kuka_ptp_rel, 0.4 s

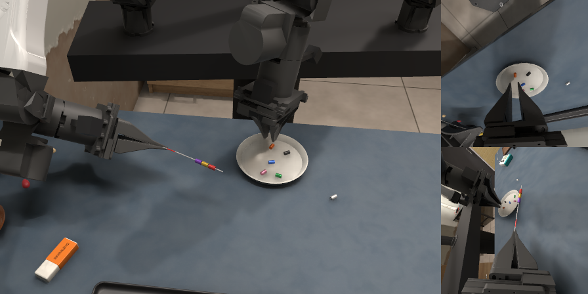R joints -14 49 88 78 37 102, 443 -228 71, -15 86 -49, 64 -29 -71, 0. L joints 47 43 77 43 94 13, 384 -48 39, 26 -18 -95, 55 83 -1, 13. Camera 913 -154 525, -72 3 -70, 3 100 1

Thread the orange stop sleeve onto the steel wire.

L: PTP_REL {A1 0.00, A2 0.45, A3 0.10, A4 0.59, A5 -0.81, A6 -3.14}
